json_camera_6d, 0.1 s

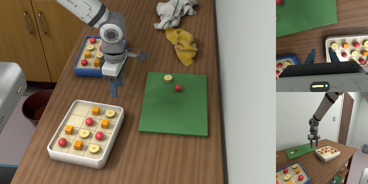R -67 -12 1117, 2 75 66, -26 64 -72, 45. Base. Camera 840, -3 -74 -67
{"arm": {"position": [-0.067, -0.012, 1.117], "rotation": [0.966, 0.158, -0.204, -0.257, 0.645, -0.720], "gripper": 0.045}, "base": [0.000, 0.000, 0.000]}

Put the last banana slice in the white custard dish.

{"arm": {"position": [-0.027, -0.035, 1.141], "rotation": [0.966, 0.155, -0.205, -0.257, 0.649, -0.717], "gripper": 0.045}, "base": [0.000, 0.000, 0.000]}
